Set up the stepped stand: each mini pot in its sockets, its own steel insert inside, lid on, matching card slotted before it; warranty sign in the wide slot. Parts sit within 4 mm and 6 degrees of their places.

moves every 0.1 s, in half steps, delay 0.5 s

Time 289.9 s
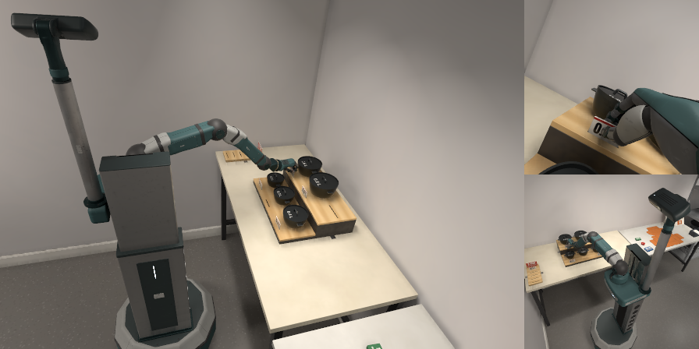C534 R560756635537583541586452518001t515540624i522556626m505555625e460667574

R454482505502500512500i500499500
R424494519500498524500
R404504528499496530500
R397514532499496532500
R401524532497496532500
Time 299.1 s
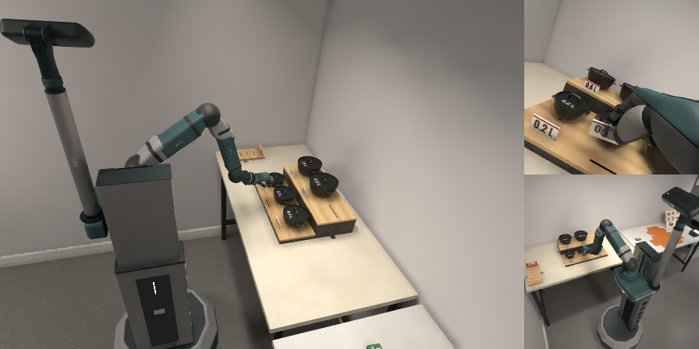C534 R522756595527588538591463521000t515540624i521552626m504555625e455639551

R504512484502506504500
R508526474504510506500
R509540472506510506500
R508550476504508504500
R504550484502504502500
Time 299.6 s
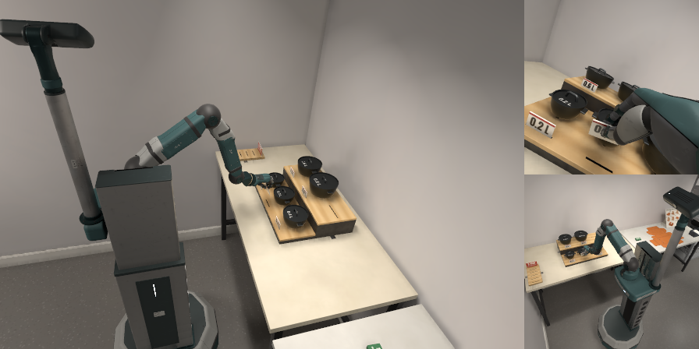C534 R523756593527588538591463521000t515540624i521552626m504554625e455639548

R502542492
R502528496500502500500
R500516498
R496508498500500500500
R492504498
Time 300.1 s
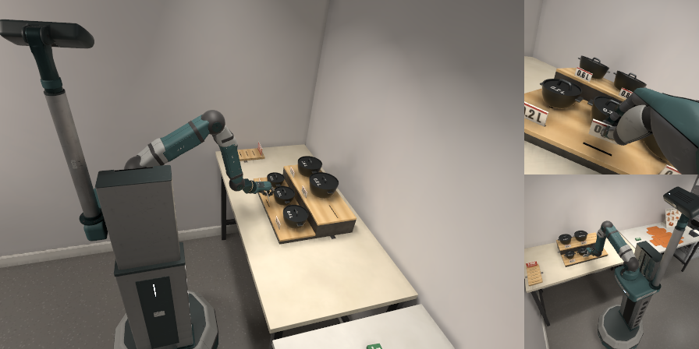C534 R524766588526588540593467513000t515540624i521552626m504554625e460645547

R492502498
R494500500
R494502502
R496502506500498500500
R500502510
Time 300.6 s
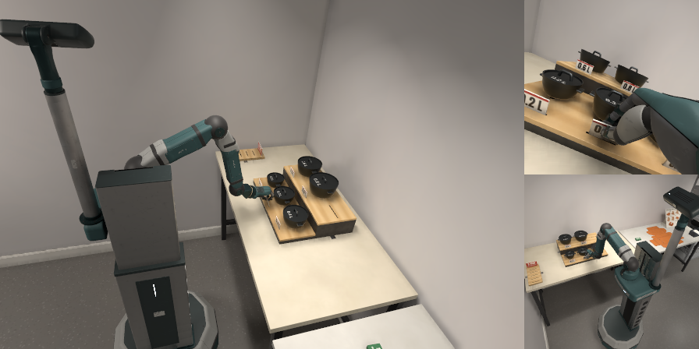C534 R524771587526588540593467513000t515540624i521552626m504554625e462651548

R502504512502498498500
R504504510504500494500
R506506506504500492500
R508510502506500490500
R508512500506502488500
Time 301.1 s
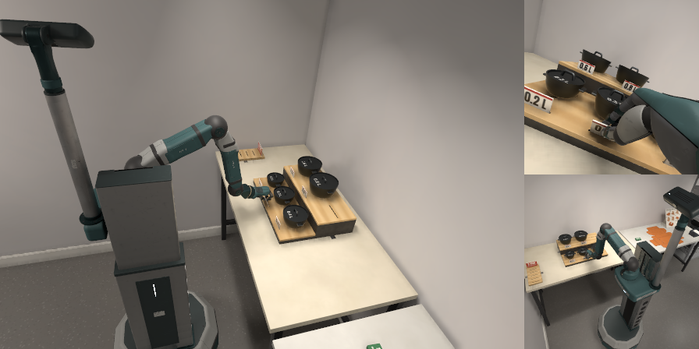C534 R523772587526588540593466513000t515539624i521552626m504554625e462651548

R506514498506502490500
R506512496504502492500
R504508496502500494500t502510497i499490496
hold
hold
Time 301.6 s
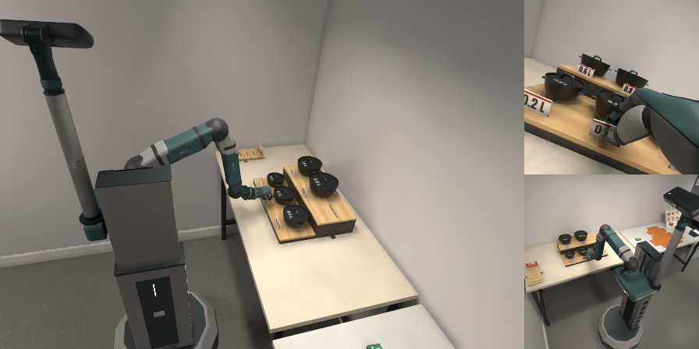C534 R524772589532584543591460512000t515540624i521553626m504554625e463654549

R502500500t501508498i499493497m500497499
Rt500503499i499497499m500499499
Rt500499500i500501500m500501500
Rt500497500i500503500m500503500
R502500500t500495500i500506500m500505500
R502496498502500498500t500493500i500510500m500507500
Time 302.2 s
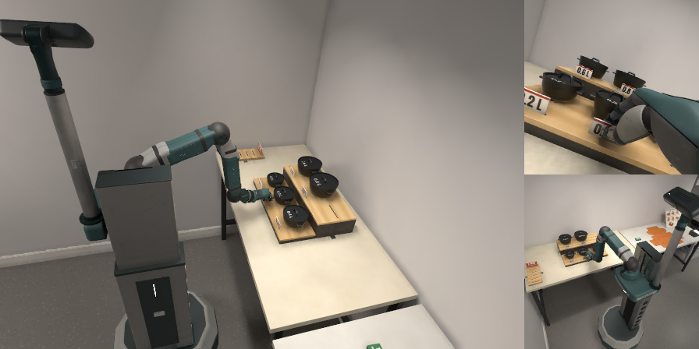C534 R525774588536582545589455510000t516540624i522553626m504554625e465659549

R504482486504502496500t500495500i500506499m500504500
R504466476504504494500t500498500i500502499
R506450482502504494500
R510442500500500498500i500499500
R521438530498498508500
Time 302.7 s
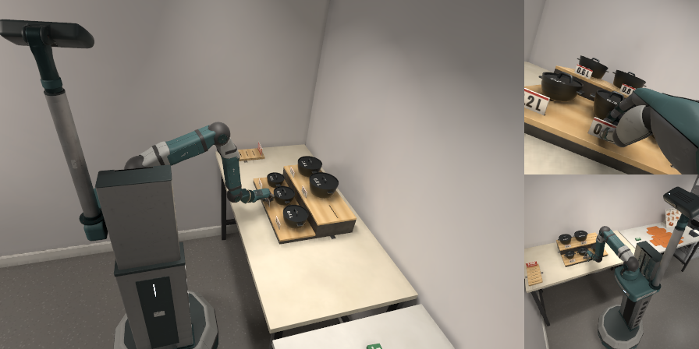C534 R526774588536582545589455510008t515536624i522558626m504558625e465659549

R533440557496494516500
R543452579494492520500
R550466591492492522500
R552480599490492524500
R552488595490492524500
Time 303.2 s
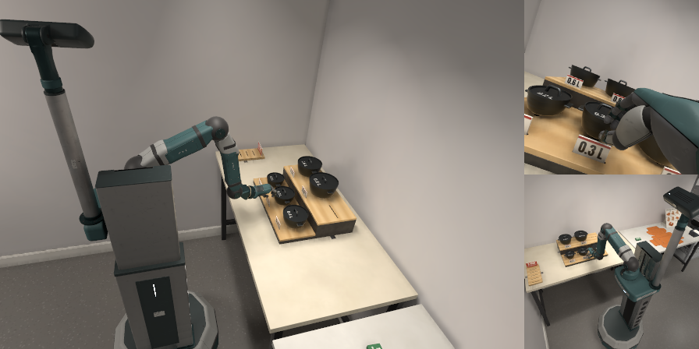C534 R528762586540580546587452508014t515532624i522562625m504561625e463652547

R544494581492494520500
R533498561494496514500
R517500534
R506500510500500502500
R500500500500500500500
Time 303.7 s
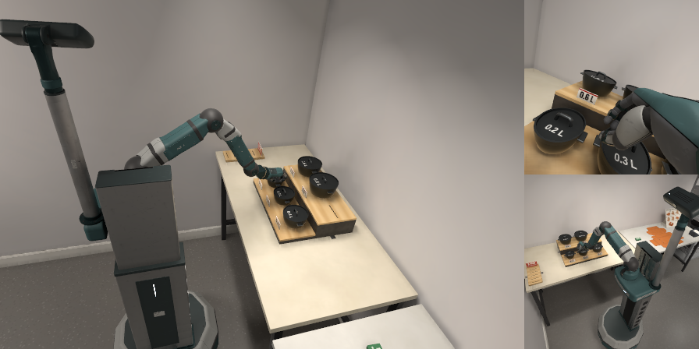C534 R539753609520588542594471516014t515532624i522561625m504561625e458645551

hold
R500500500
B505500500
B513500500
B522500500
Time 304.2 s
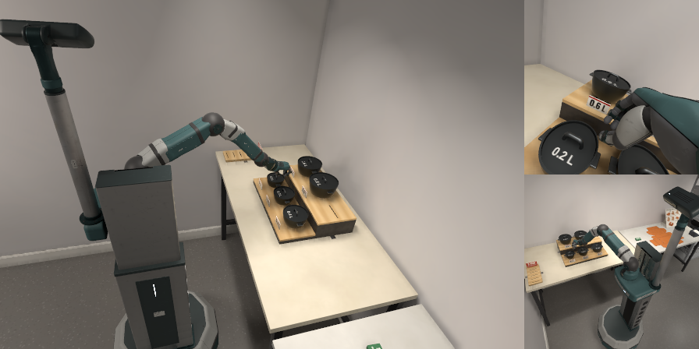C534 R545753619511591539596481519014t515532624i522561625m504561625e459651555

B531500500
B540500500
B548500500
B555500500
B561500500
B565500500
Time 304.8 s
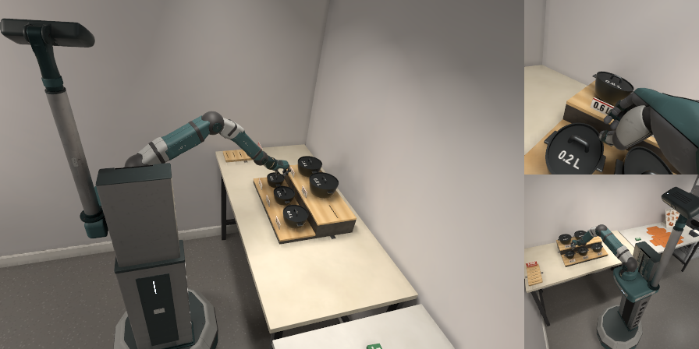C534 R544753624511591539596480519014t515532624i522561625m504561625e457651560

B568500501
B570500501
B570500500
B570500500
B568500500
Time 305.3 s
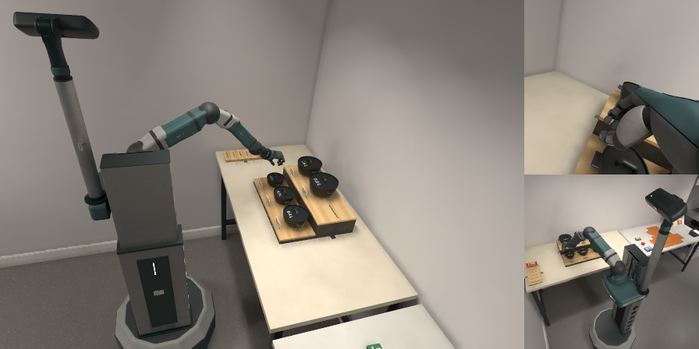C534 R537753649511591539596480520014t515532624i522561625m504561625e450651585

B564500500
B559500500
B554500500
B548500500
B540500500
